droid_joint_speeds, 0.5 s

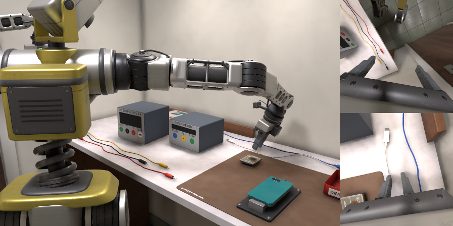R joints 100 102 -124 61 -56 66 89, 251 -662 19, 29 24 -93, 64 -77 0, 25. L joints 118 42 -93 110 -65 97 -111, 377 146 282, 0 0 -100, 0 100 0, 110. Torso joints 384. Base. Camera -759 -220 435, 96 -9 -26, -10 -100 0

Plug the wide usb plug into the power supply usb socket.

[-0.10, 0.07, 0.42, 0.33, -0.30, 0.11, 0.45, 0.77, 0.00, 0.00, 0.00, 0.00, 0.00, 0.00, 0.00, 0.00, 0.000, 0.000, 0.000, 0.000]
